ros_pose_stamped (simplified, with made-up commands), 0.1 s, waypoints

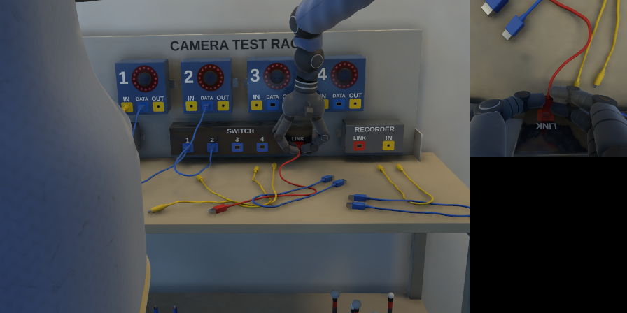R 925 -537 849, 14 7 -99, 5 100 8, 7, tips 0 -17 159, 15 10 160, -15 14 160. Camera -501 -284 1294, 95 -5 -30, -6 -100 -3
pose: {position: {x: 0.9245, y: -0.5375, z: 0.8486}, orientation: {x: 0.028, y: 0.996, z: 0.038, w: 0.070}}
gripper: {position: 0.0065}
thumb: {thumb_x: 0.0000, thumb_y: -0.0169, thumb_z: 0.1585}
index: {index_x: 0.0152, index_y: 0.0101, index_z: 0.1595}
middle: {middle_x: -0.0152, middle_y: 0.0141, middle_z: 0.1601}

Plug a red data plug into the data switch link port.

pose: {position: {x: 0.9281, y: -0.5377, z: 0.8496}, orientation: {x: 0.035, y: 0.996, z: 0.038, w: 0.068}}
gripper: {position: 0.0000}
thumb: {thumb_x: 0.0000, thumb_y: -0.0027, thumb_z: 0.1503}
index: {index_x: 0.0152, index_y: -0.0001, index_z: 0.1541}
middle: {middle_x: -0.0152, middle_y: 0.0021, middle_z: 0.1539}
